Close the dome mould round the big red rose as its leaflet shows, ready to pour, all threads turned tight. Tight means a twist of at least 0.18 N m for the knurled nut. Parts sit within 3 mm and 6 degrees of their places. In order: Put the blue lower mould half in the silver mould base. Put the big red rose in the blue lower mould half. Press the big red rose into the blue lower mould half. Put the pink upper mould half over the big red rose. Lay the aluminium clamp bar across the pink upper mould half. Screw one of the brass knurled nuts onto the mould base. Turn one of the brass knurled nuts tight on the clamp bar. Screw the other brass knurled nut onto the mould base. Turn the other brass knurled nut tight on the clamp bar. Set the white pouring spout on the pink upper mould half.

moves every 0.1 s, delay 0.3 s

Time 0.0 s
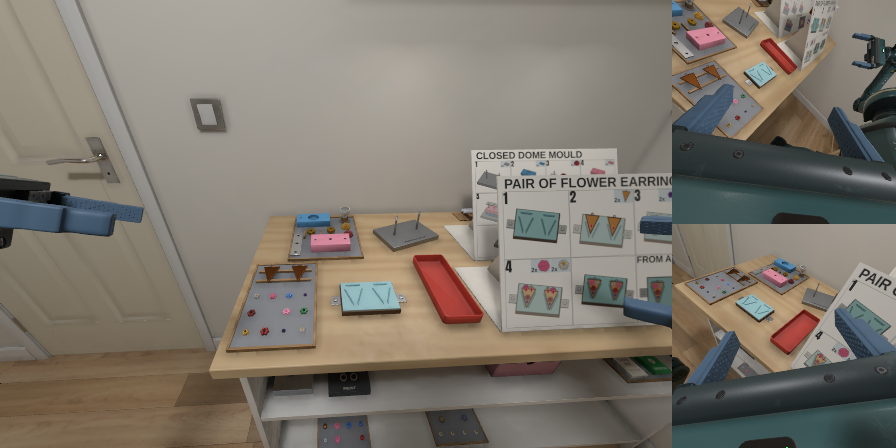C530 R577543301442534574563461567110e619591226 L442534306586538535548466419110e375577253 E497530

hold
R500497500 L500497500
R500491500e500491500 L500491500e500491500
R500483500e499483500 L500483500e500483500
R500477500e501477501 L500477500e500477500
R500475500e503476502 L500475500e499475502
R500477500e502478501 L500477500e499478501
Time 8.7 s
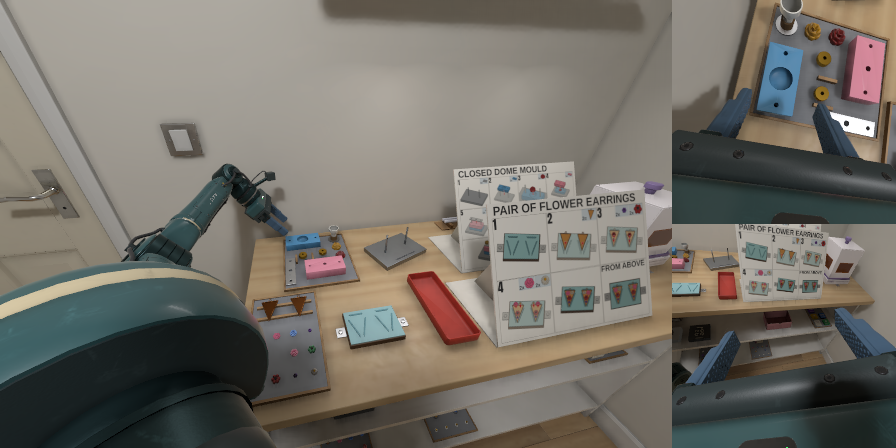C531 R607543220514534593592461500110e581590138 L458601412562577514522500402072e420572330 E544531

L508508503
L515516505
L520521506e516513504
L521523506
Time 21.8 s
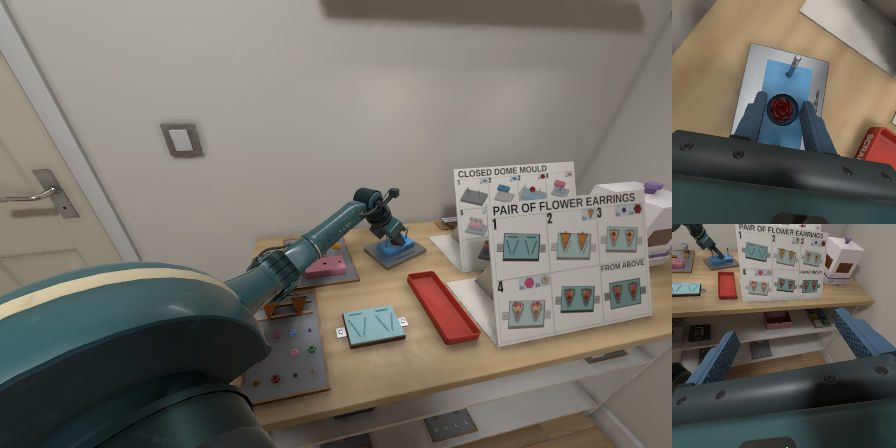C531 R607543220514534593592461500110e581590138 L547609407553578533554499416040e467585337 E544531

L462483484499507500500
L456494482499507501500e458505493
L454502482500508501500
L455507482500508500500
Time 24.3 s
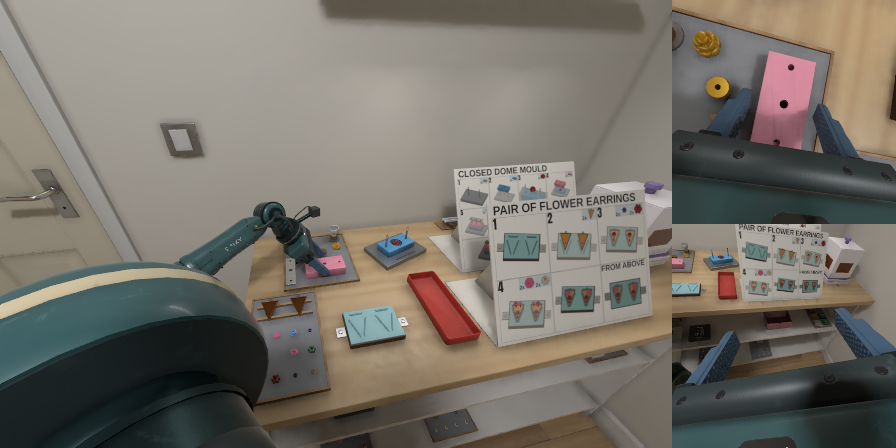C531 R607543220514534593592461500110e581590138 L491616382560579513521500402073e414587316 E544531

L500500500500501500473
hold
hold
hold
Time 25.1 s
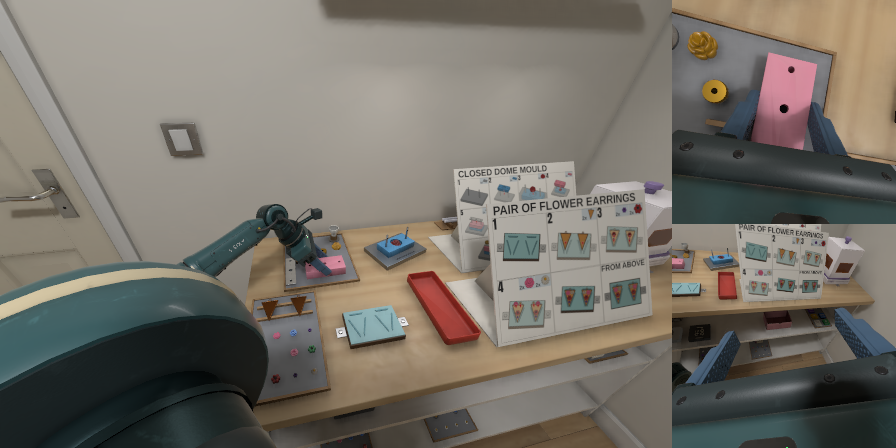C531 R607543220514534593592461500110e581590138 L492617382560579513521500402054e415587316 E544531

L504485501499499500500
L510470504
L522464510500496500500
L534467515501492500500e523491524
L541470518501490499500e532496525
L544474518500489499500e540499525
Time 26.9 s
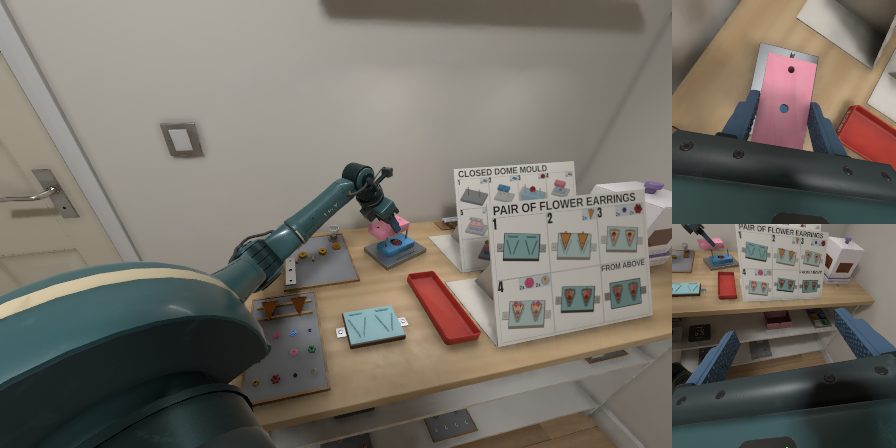C531 R607543220514534593592461500110e581590138 L539595403552579532553500415054e459581339 E544531

L512501506500500501500
L524502512499499501500
L523501511
L513500506500500501500
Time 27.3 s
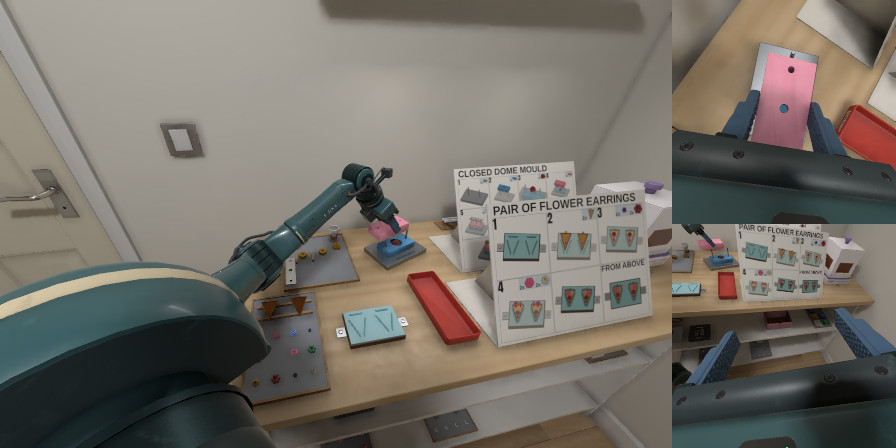C531 R607543220514534593592461500110e581590138 L541595404551580532553500415054e461580339 E544531

L505501503
L502502501
L500503500
L500503500
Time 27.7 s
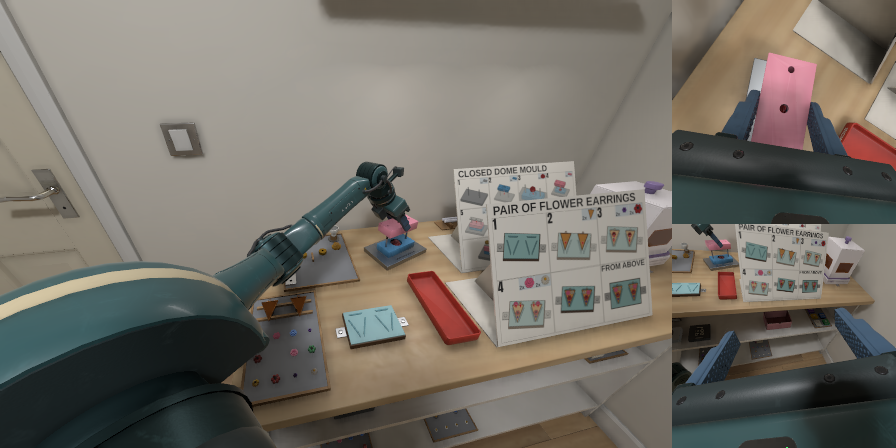C531 R607543220514534593592461500110e581590138 L548596407550581531553500415054e469577340 E544531

L500505500
L500509500
L500513500
L500516500
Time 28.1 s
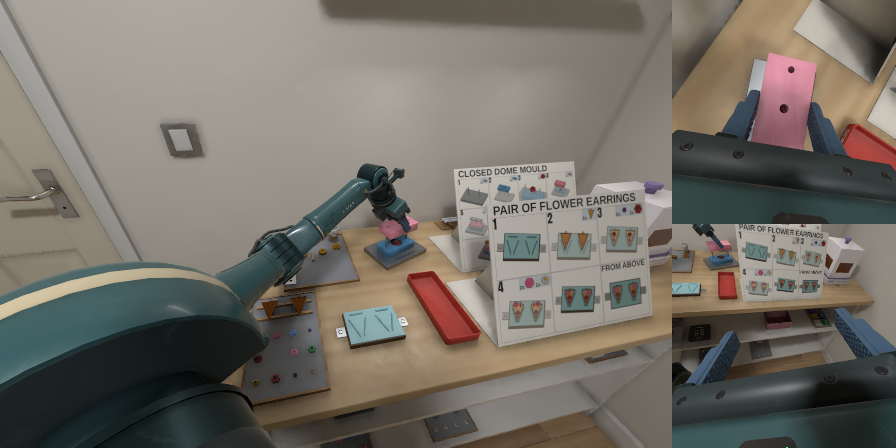C531 R607543220514534593592461500110e581590138 L548598407550581531553500415054e469578340 E544531

L500518499
L499518499
L500513500
L500508500
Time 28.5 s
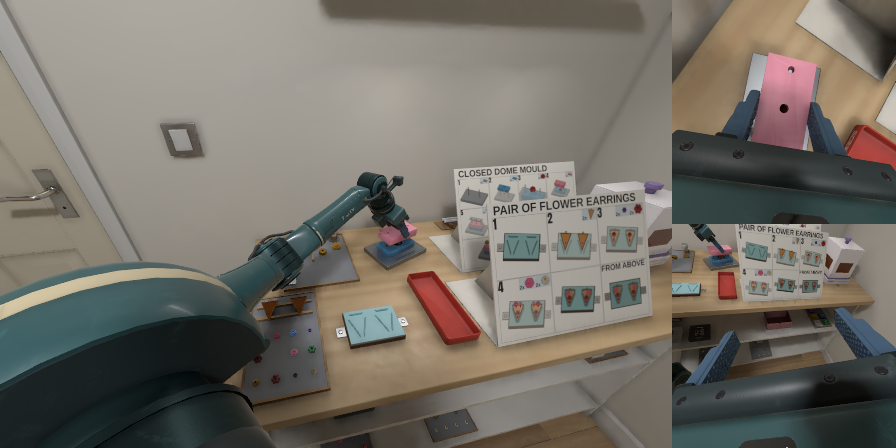C531 R607543220514534593592461500110e581590138 L548605407550581531553500415054e469580339 E544531

hold
L499501500500500500500
hold
hold
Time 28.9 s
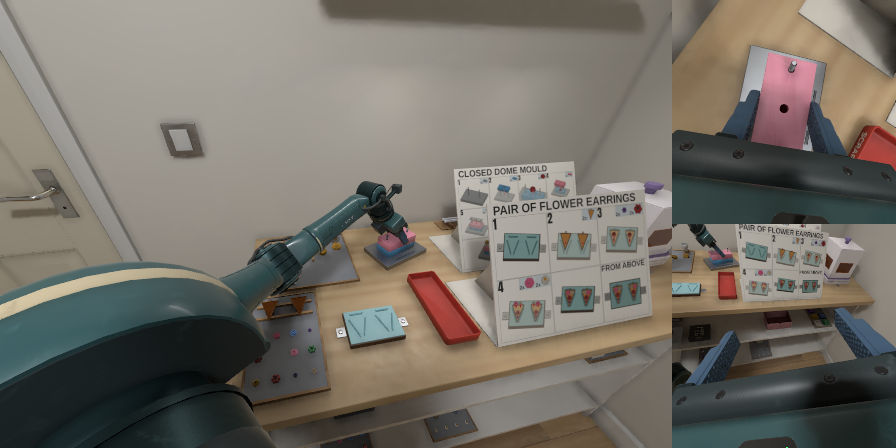C531 R607543220514534593592461500110e581590138 L548608407551580532553500415054e468582338 E544531

L500501500500500501513
hold
L500501500
hold
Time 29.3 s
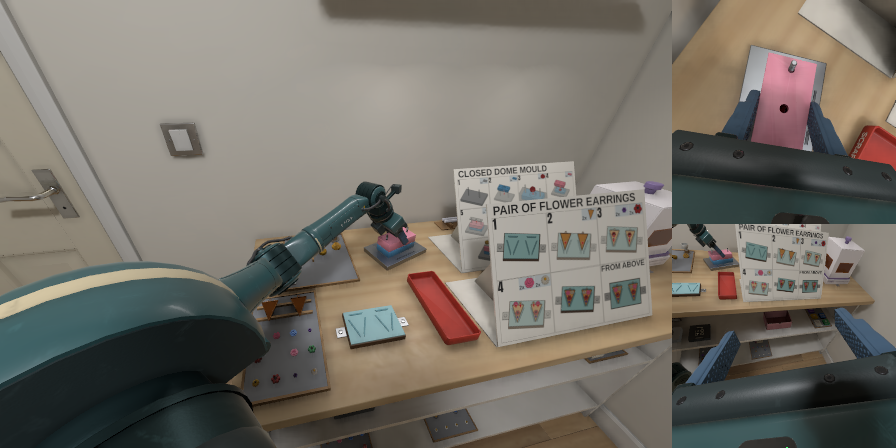C531 R607543220514534593592461500110e581590138 L548608407551580532553500415056e468582338 E544531

L497492498
L493477495500499500500e494498502
L483470492500495500469e485500501
L471474487499489500500
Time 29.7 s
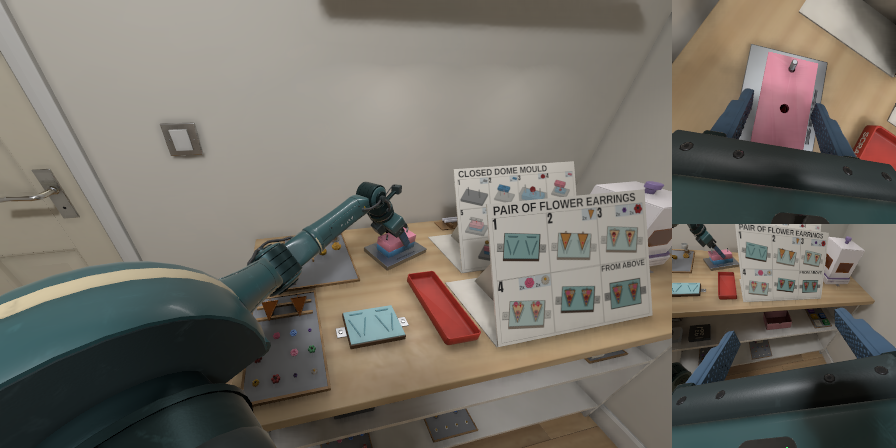C531 R607543220514534593592461500110e581590138 L547607407550580532553500415067e467582338 E544531

L462485484499484500500
L459494484499482501500
L459501484499481501500
L459506483499481500500
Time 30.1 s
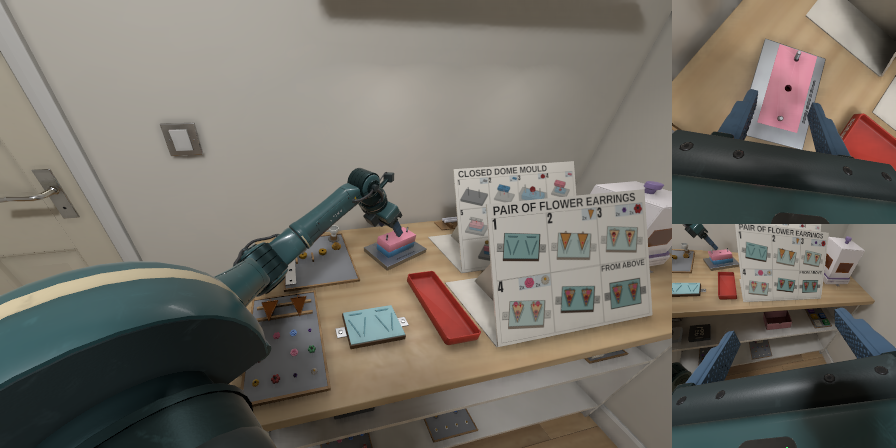C531 R607543220514534593592461500110e581590138 L536597402545580538565500424050e457583338 E544531

L458508483499481500500
L458509484498481501500e469505487
L459510484498481501500e471505486
L459510483499481500500
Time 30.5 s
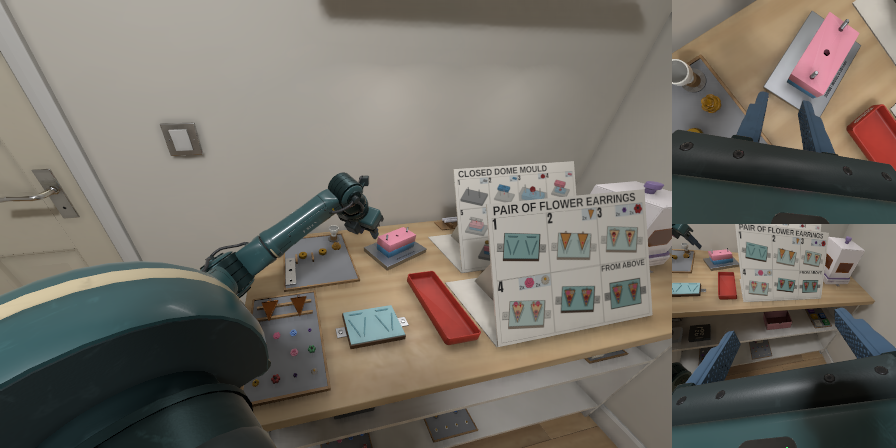C531 R607543220514534593592461500110e581590138 L518599394533581548584499445036e441585333 E544531

L458509482499481500500
L458509483499481501500
L458509483498481501500
L458508482498481500500e471492485
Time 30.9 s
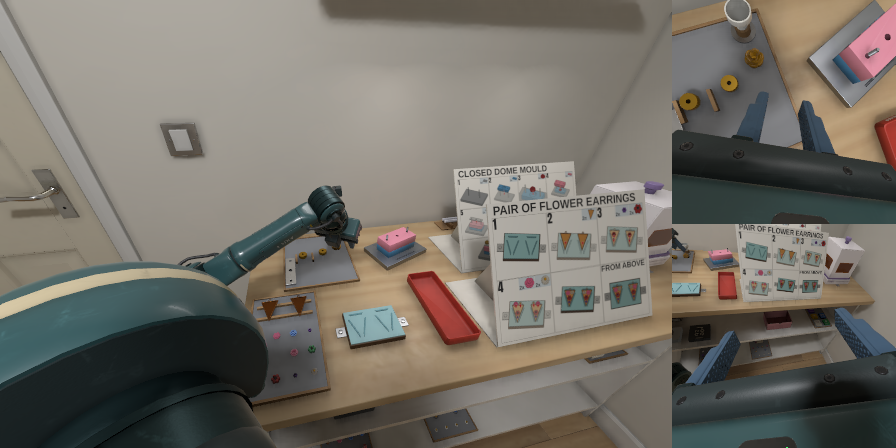C531 R607543220514534593592461500110e581590138 L500603387518582554596498471036e427586327 E544531

L457508482499481500500e470488484
L457507482499481501500e471484485
L460505483499483501500e474486484
L465504484499487500500e481497481
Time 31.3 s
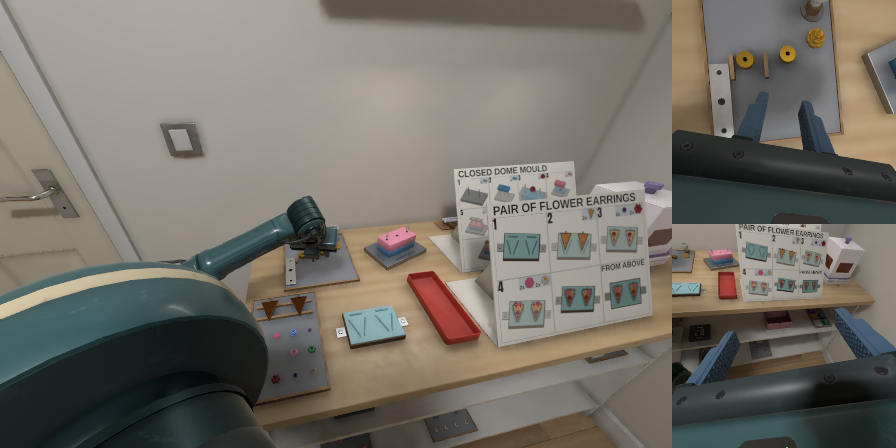C531 R607543220514534593592461500110e581590138 L482606379503583555600498498036e415583320 E544531

L475503489499492500500
L488502495499496500500
hold
hold
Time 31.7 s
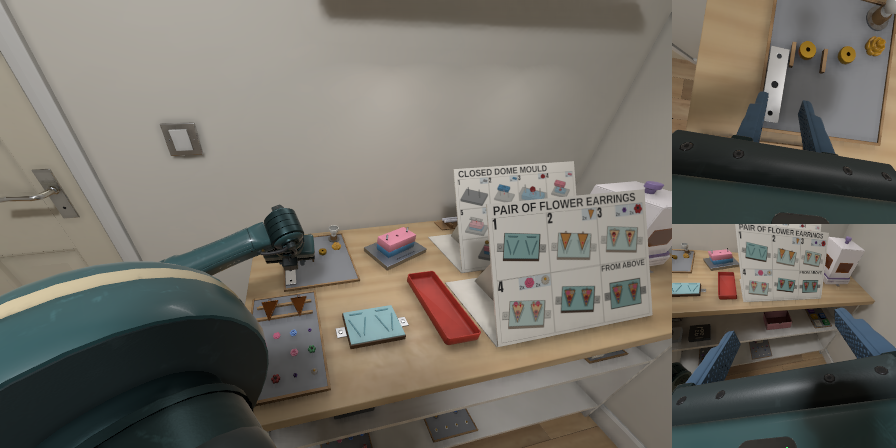C531 R607542220514534593592461500110e581590138 L468608372492584554598498517036e406581312 E544531

hold
L498512507
L497523515
L497525516
L498520513
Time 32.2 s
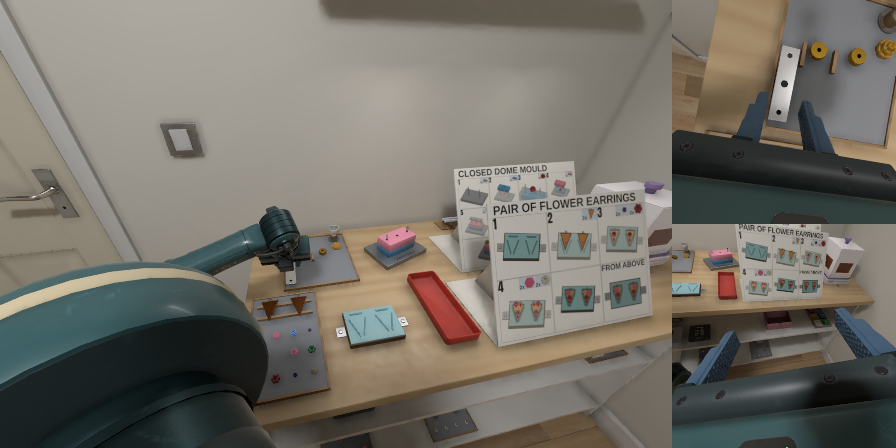C531 R607542220514534593592461500110e581590138 L467608373491584553598498519036e406581312 E544531

L499513508
L499507504
hold
hold
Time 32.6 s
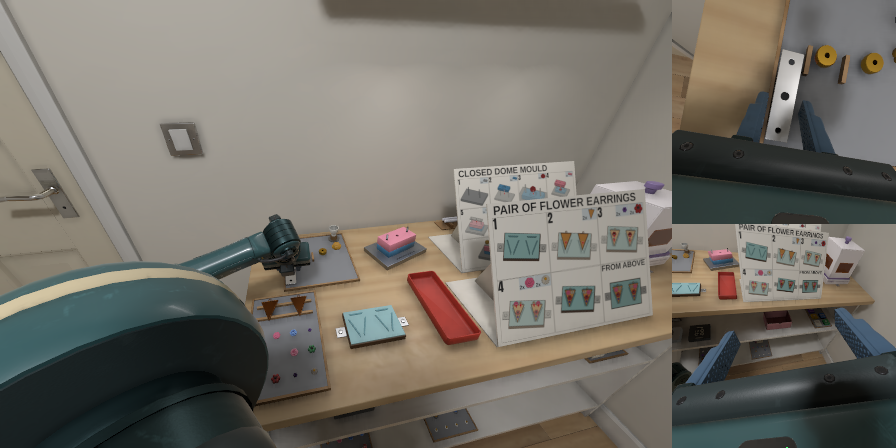C531 R607542220514534593592461500110e581590138 L466618379491584553598498519036e407583311 E544531

hold
L500500500500500500487
hold
hold
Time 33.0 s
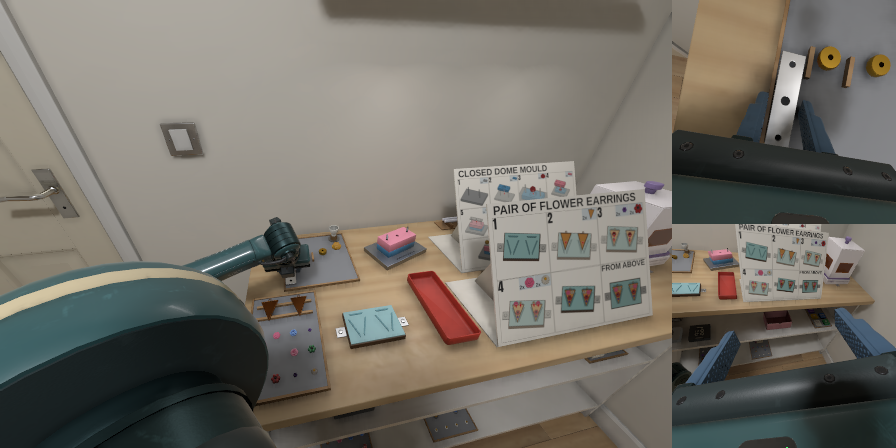C531 R607542220514534593592461500110e581590138 L466619379491584553598498519036e407583311 E544531

L500500500
hold
L500500500500500500495
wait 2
L502500499500496500500
L504500498500493500500
L506500498500491500500e507494513
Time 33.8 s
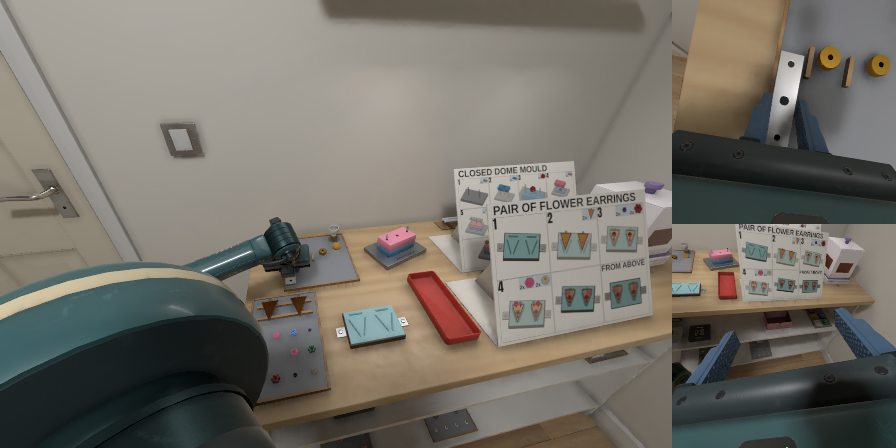C531 R607542220514534593592461500110e581590138 L466619379491584553598498519027e407583311 E544531

L506500498500490500500e507489516
L505500499500490500500e507491514
L504500499500492500500e507495510
L502500499500496500500e503495506
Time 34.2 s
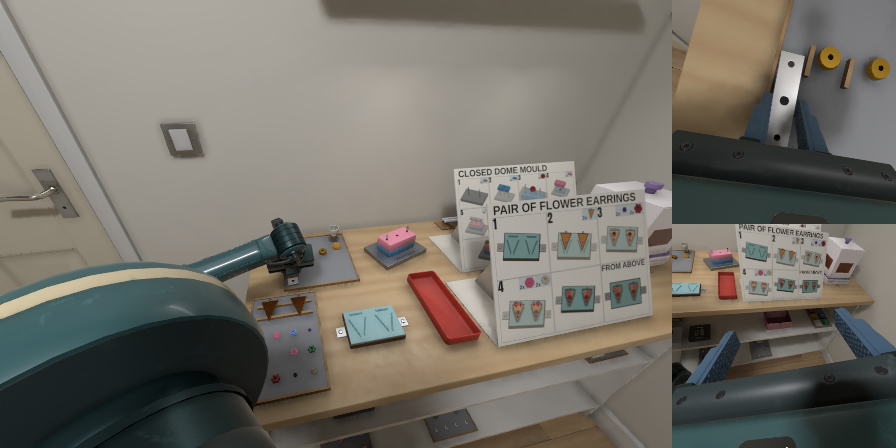C531 R607542220514534593592461500110e581590138 L467619379485584552596498529027e410581316 E544531

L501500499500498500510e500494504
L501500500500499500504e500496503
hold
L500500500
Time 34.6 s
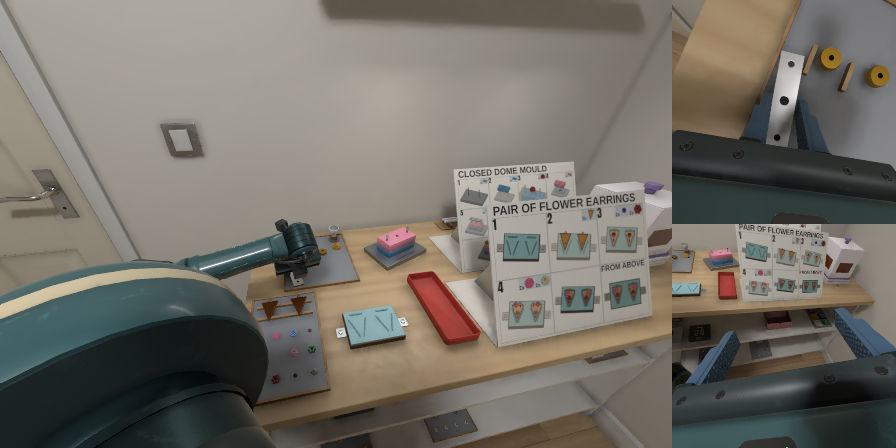C531 R607543220514534593592461500110e581590138 L469619378480584550592499538027e411579319 E544531

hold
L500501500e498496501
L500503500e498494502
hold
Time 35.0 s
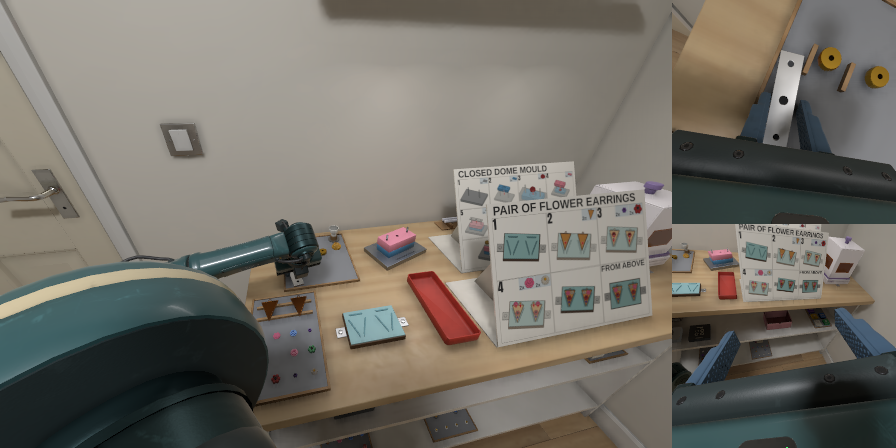C531 R607543220514534593592461500110e581590138 L469619378480584550592499539031e412578320 E544531

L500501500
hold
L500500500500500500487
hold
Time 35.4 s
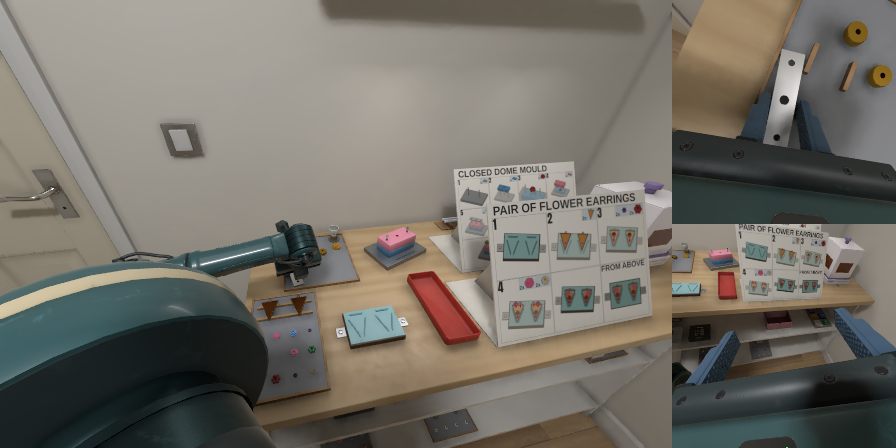C531 R607543220514534593592461500110e581590138 L469620378480584550592499539031e411577320 E544531

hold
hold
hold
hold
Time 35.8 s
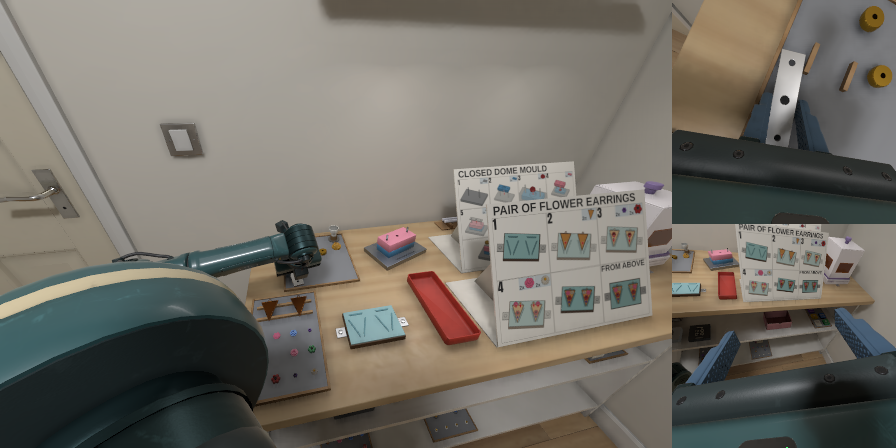C531 R607543220514534593592461500110e581590138 L469620378480584550592499539027e411577320 E544531

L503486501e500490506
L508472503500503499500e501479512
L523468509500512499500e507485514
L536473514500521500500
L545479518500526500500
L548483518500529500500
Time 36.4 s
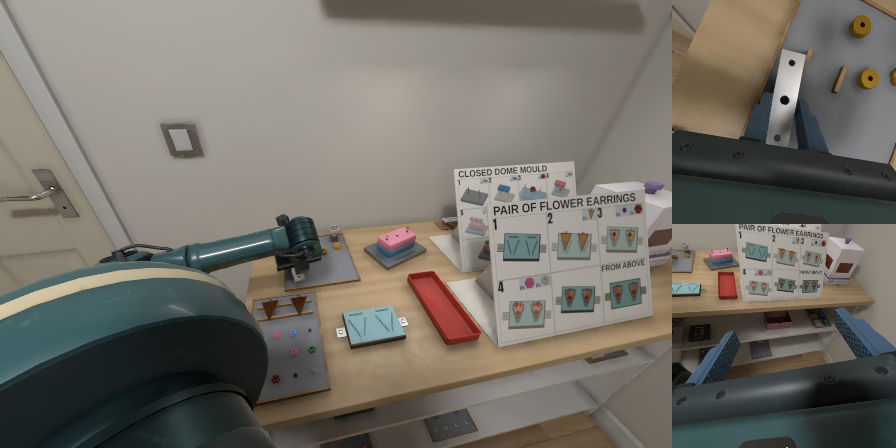C531 R607543220514534593592461500110e581590138 L472612379483584551594498535027e412572324 E544531

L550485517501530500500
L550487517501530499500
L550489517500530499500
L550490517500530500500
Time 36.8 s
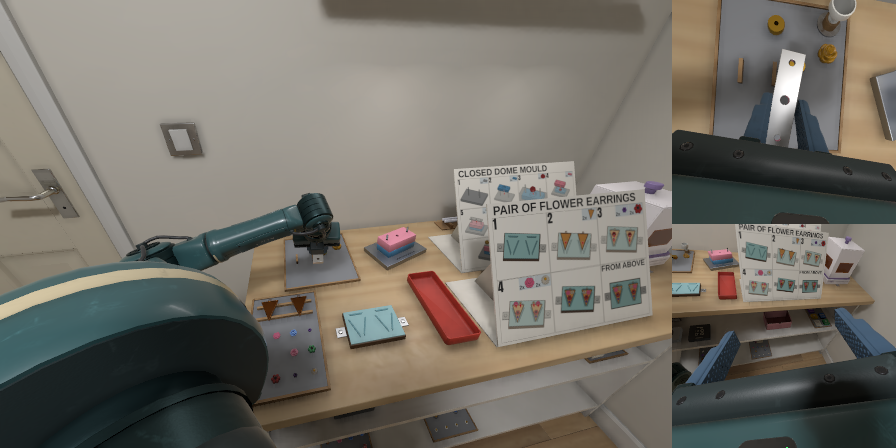C531 R607543220514534593592461500110e581590138 L491603387503584554600499496027e423576330 E544531

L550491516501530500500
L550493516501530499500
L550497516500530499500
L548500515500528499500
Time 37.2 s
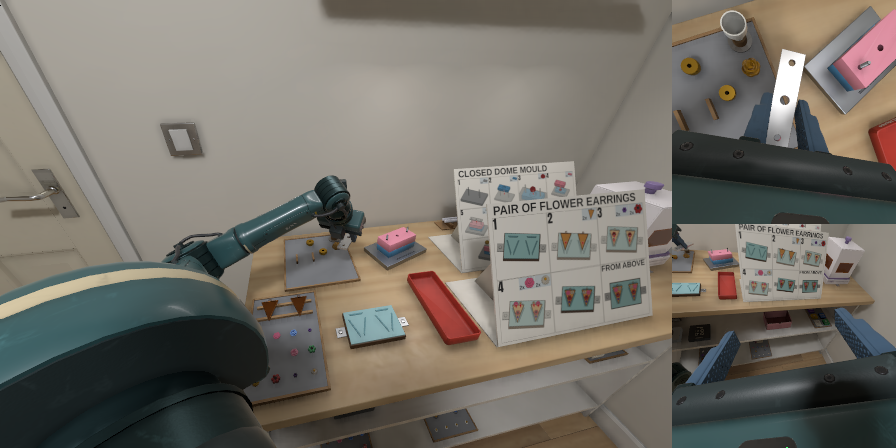C531 R607543220514534593592461500110e581590138 L513598394526584547588499453027e437578336 E544531

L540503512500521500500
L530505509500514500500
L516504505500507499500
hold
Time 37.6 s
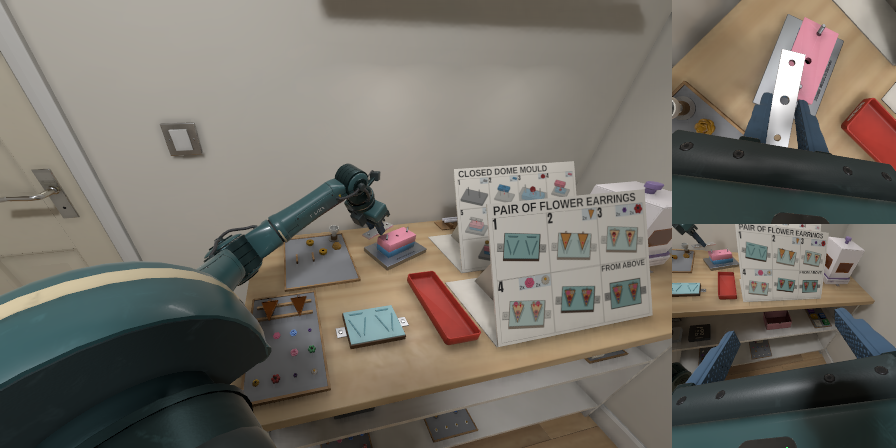C531 R607543220514534593592461500110e581590138 L534597401544584533561499421027e455576341 E544531

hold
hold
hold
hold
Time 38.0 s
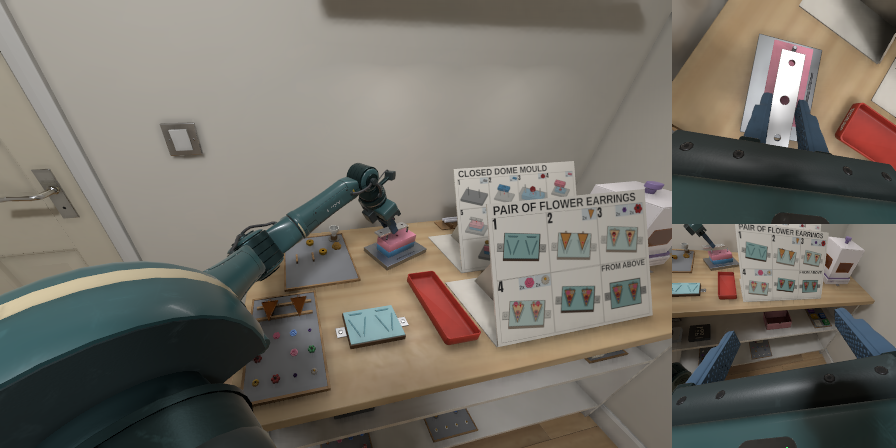C531 R607543220514534593592461500110e581590138 L540598403548583529553499415027e459576341 E544531

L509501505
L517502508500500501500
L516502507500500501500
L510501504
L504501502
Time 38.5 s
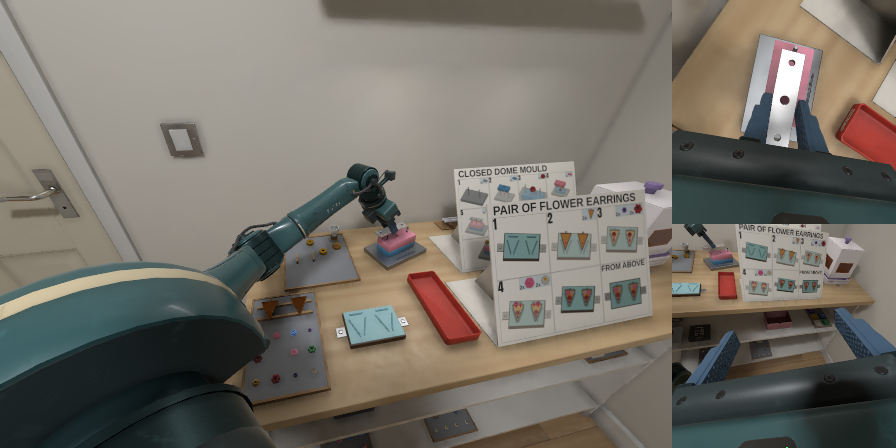C531 R607543220514534593592461500110e581590138 L542598404547583528553498415027e464575342 E544531

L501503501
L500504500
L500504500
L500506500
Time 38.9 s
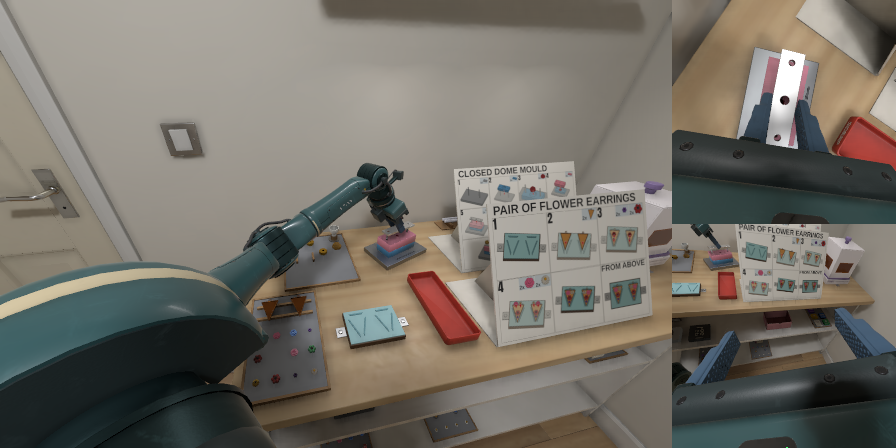C531 R607543220514534593592461500110e581590138 L546599406547584529554499416027e467574342 E544531

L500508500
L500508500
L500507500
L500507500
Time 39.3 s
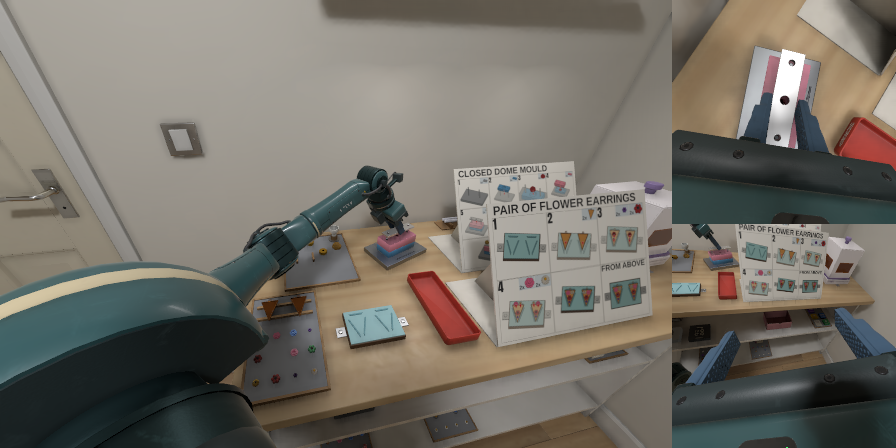C531 R607543220514534593592461500110e581590138 L546601406547584528553499416027e466575341 E544531

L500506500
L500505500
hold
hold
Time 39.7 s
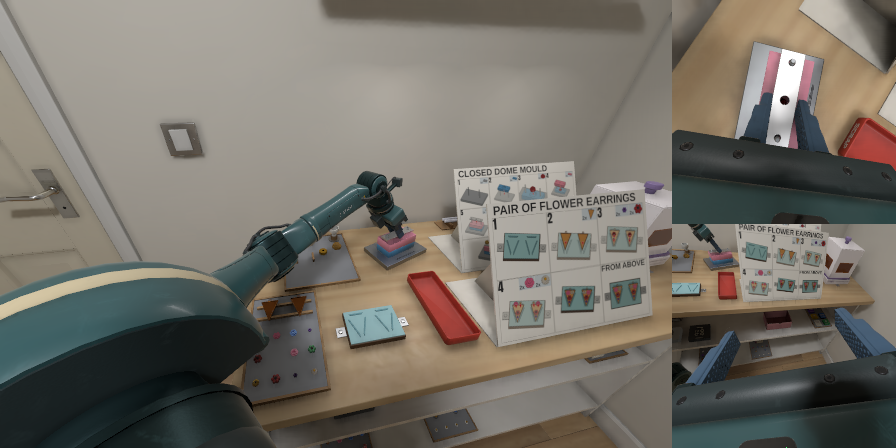C531 R607543220514534593592461500110e581590138 L546604406547583529553499416027e466576341 E544531

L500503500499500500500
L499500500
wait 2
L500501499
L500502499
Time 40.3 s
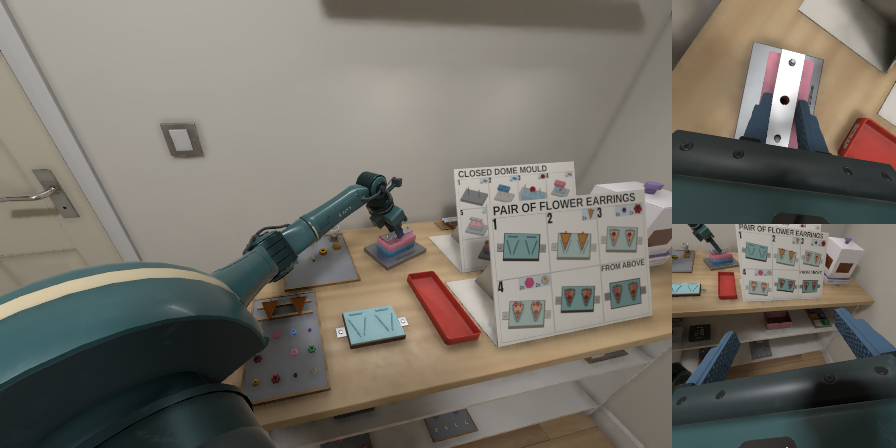C531 R607543220514534593592461500110e581590138 L546604406547583528553498415027e466576341 E544531

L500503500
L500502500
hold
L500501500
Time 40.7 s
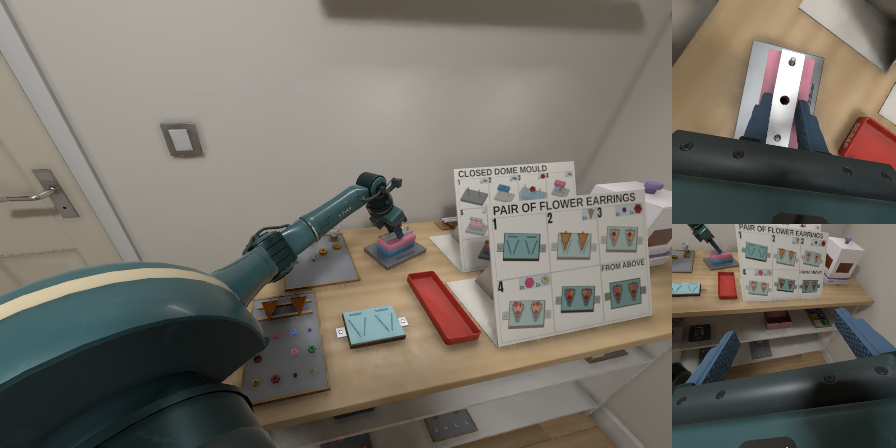C531 R607543220514534593592461500110e581590138 L546604406547583528553498416027e466576341 E544531

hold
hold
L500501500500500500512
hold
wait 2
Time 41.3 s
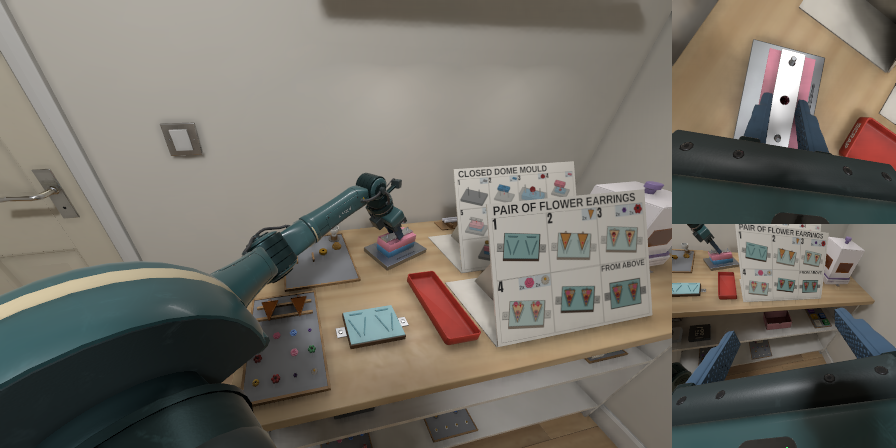C531 R607543220514534593592461500110e581590138 L546605406547583528553498416028e466577341 E544531

L496494498
L488482493
L479469486499498500500e479498501
L472461479499494501500
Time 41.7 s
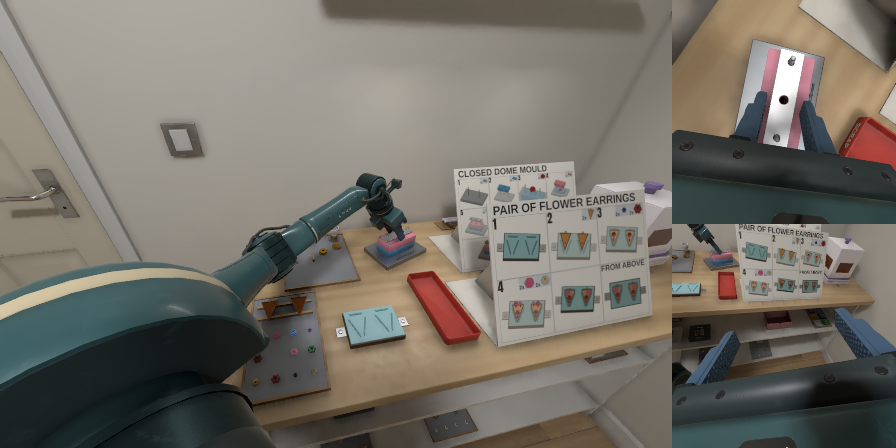C531 R607543220514534593592461500110e581590138 L546605406547583528553498415039e465577341 E544531

L466462473498490502500
L461468467497486503500
L458476464496482503500
L454482463496478504500
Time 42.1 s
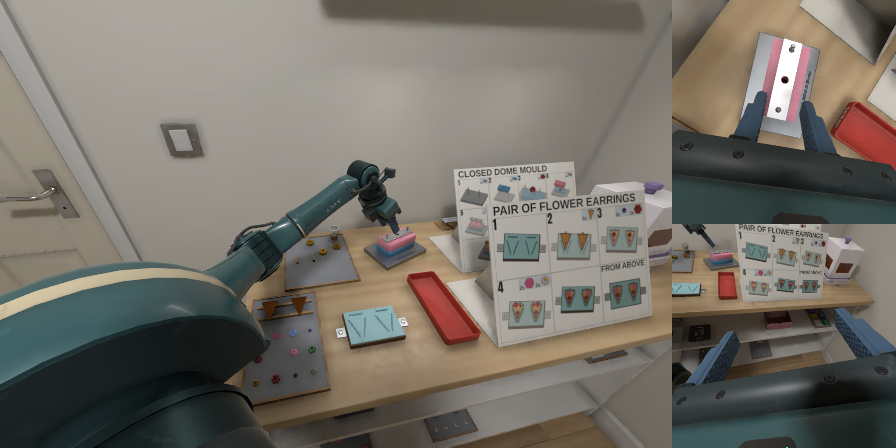C531 R607543220514534593592461500110e581590138 L536591398545584531558499419039e453575341 E544531

L450489465495475505500
L446494469493472504500e462482493
L442498474491468504500e455470491
L438503479490464504500e455468487
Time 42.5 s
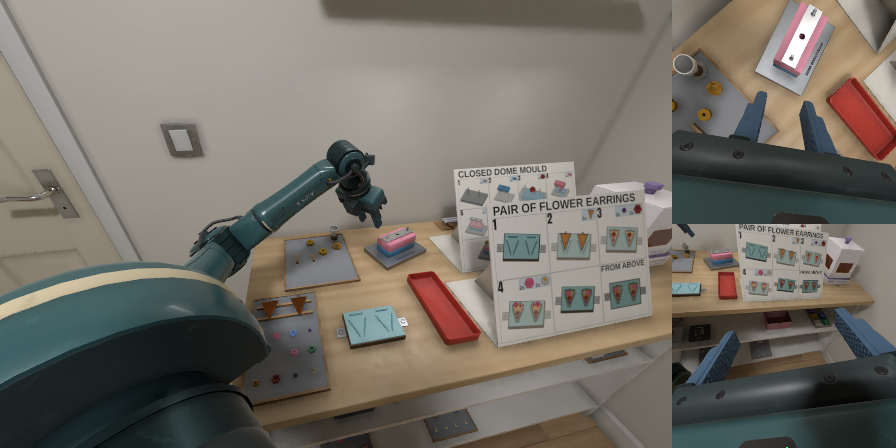C531 R607543220514534593592461500110e581590138 L516582383531588537579498439039e437572339 E544531

L438507485489460502500
L441511493489457501500
L447515501489455500500
L454518508490454498500
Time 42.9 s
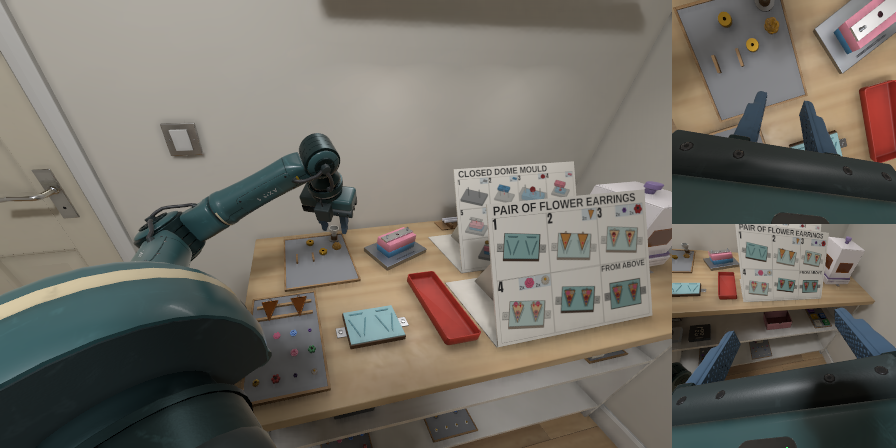C531 R607543220514534593592461500110e581590138 L491582372508593535599498484039e418559333 E544531

L463520515492455497500
L472522520493456496500
L483525525494456494500
L494528529495456494500
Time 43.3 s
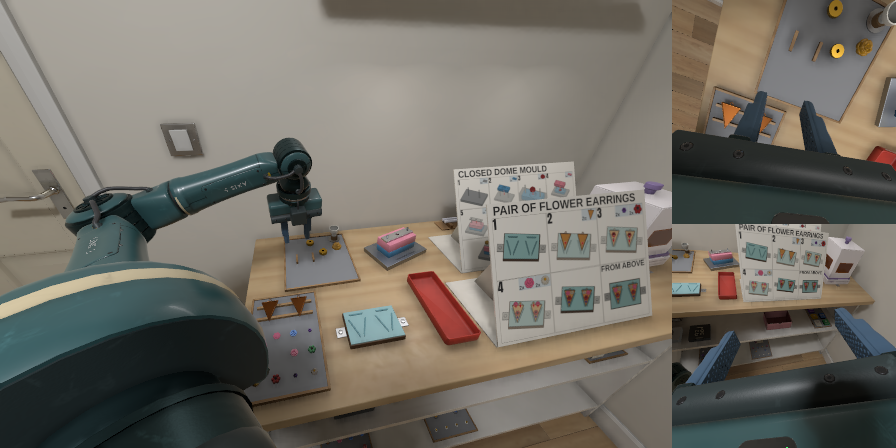C531 R607543220514534593592461500110e581590138 L470589373491598518587498550039e410549328 E544531

L506530531497457494500
L517531532498459493500
L521527528500466494500
L520520521501477496500
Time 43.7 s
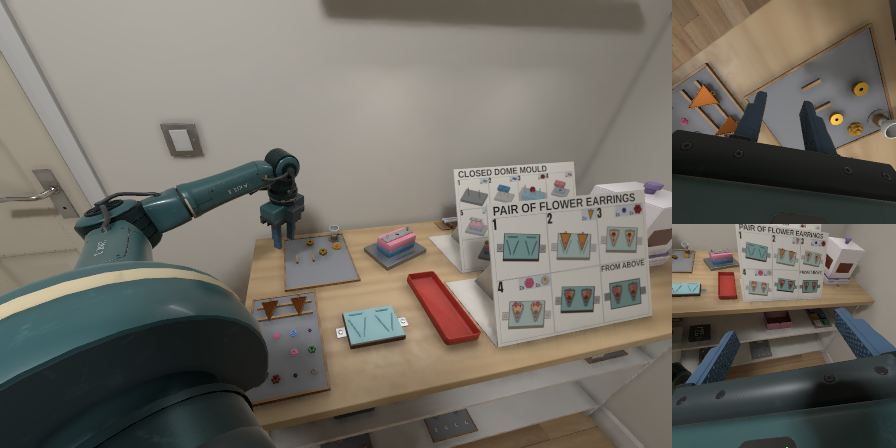C531 R607543220514534593592461500110e581590138 L465602387494600502529500596039e417561332 E544531

L515511513501487498500
L508504506501495499500
hold
hold
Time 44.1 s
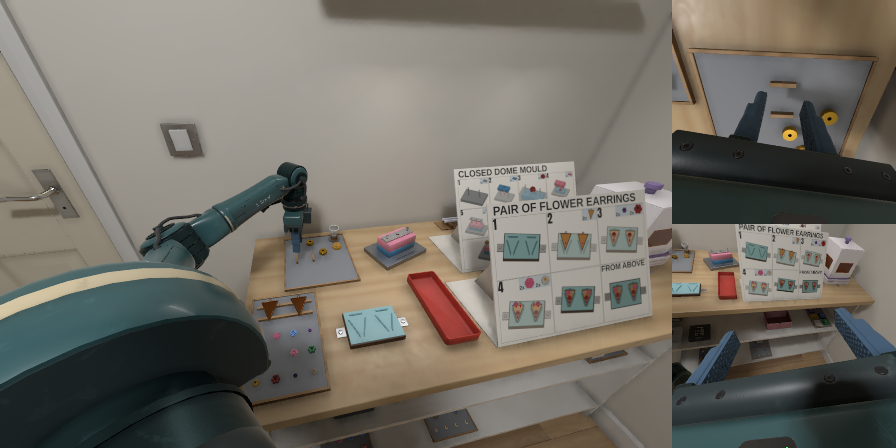C531 R607543220514534593592461500110e581590138 L472610396501600500493501600039e429570336 E544531

hold
L500500500
L501500505500499500500
L503498515500496500500
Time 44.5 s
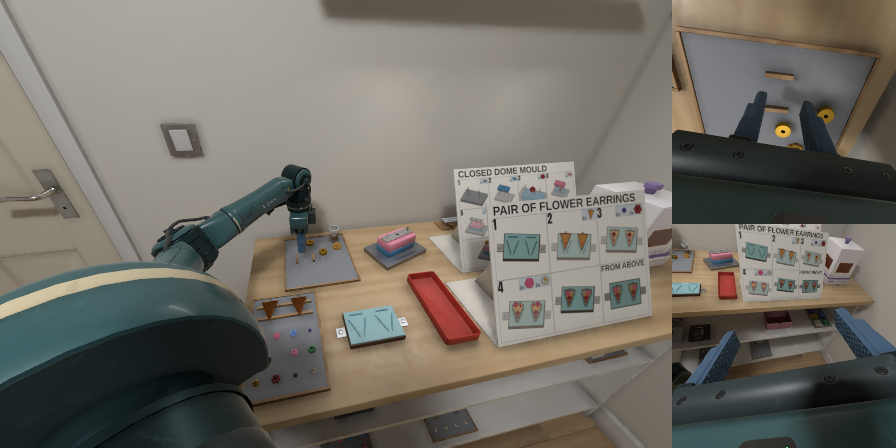C531 R607543220514534593592461500110e581590138 L473611397501600500491500600039e429570336 E544531

L506498525500494500500
L508499532500491500500
L508500532500491500500
L507501526501494500500
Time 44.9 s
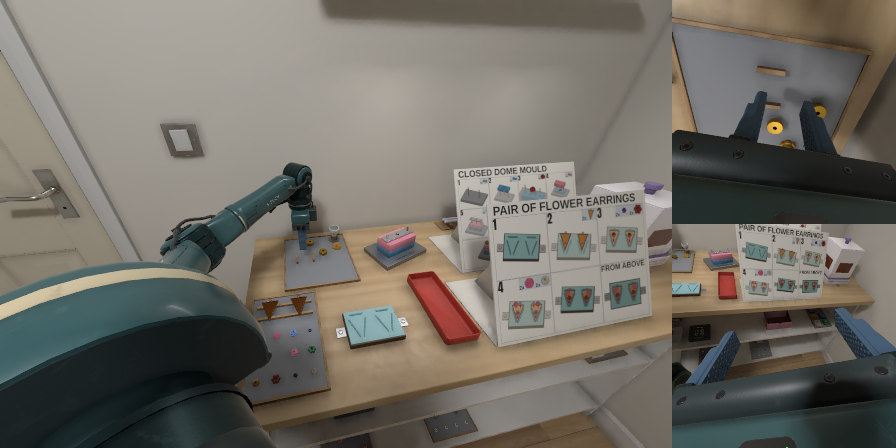C531 R607543220514534593592461500110e581590138 L474610403501600500486500599039e436570339 E544531

L504502516501496500500
L502501507
hold
hold
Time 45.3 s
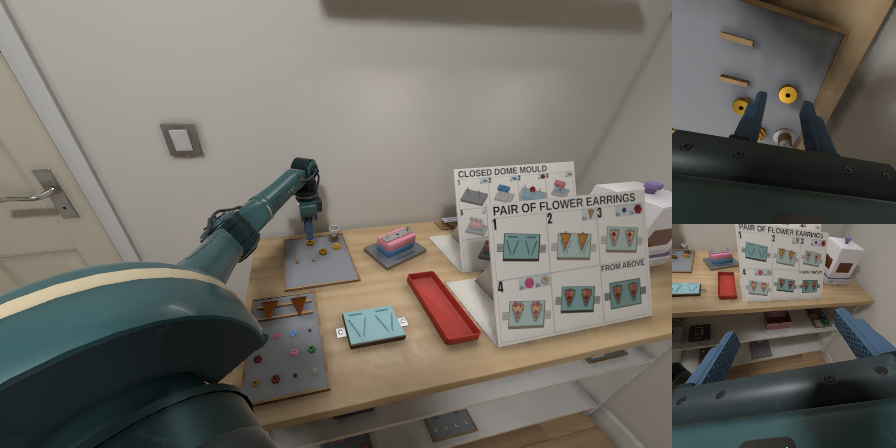C531 R607543220514534593592461500110e581590138 L477610414502600500476501597039e450566344 E544531

hold
L499510500
L499519500
L500521500
L500518500
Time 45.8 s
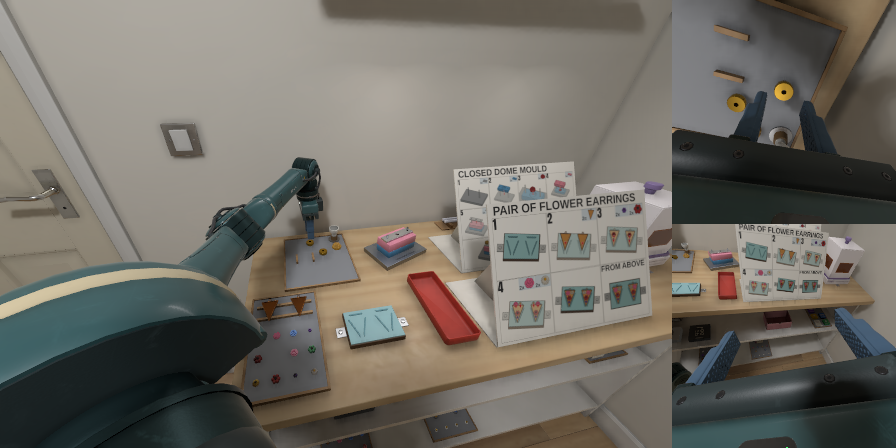C531 R607543220514534593592461500110e581590138 L477611414502600501475500597039e450566344 E544531

L500513500
L500508500
hold
L500501500
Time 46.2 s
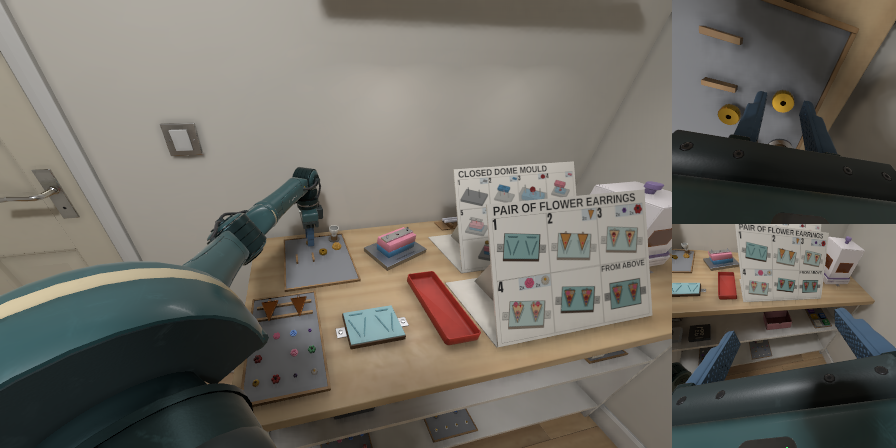C531 R607543220514534593592461500110e581590138 L477619414502600500475500597039e451569343 E544531

L500500500500500500479
hold
hold
hold
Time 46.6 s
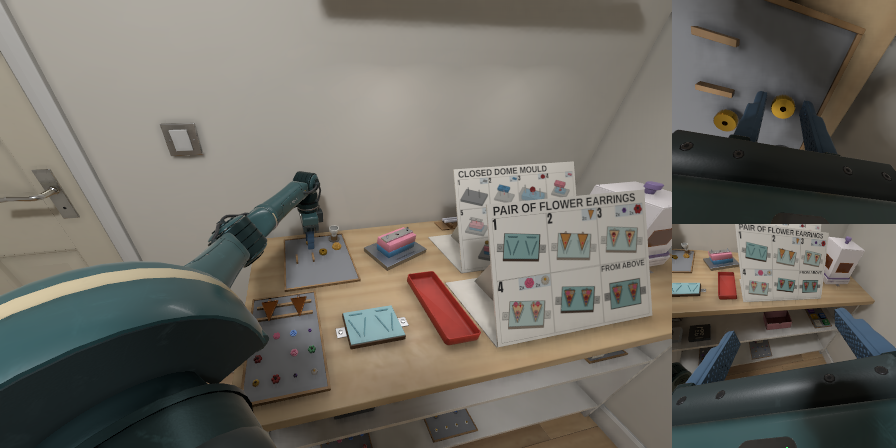C531 R607543220514534593592461500110e581590138 L477621414502600500475500597039e451569343 E544531

hold
hold
hold
L500500500500500500490
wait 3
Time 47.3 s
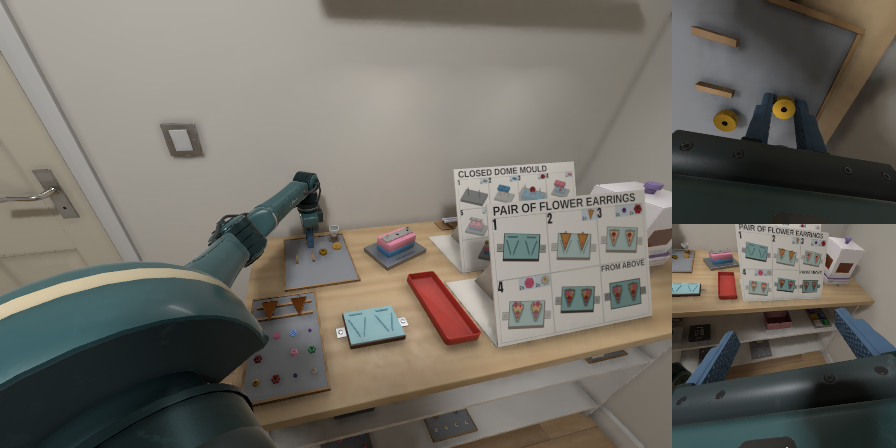C531 R607543220514534593592461500110e581590138 L477621414502600500475500597025e451569343 E544531

hold
L501484499
L504467499
L509455497500499500500
L514452494500498500500
L518452493500498500500
L522455492500497500500
